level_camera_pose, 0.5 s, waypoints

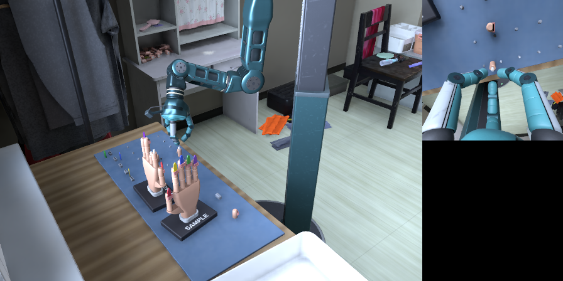R -144 701 1134, 0 100 0, 19 0 98, 21, tips 0 -19 153, 16 9 152, -16 9 152. Base. Camera 783, -2 53 85, 100 4 0
R464675533500600500519500598021t500500500i500500500m500500500 B500500500

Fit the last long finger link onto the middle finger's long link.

R464683533500600500520500598021
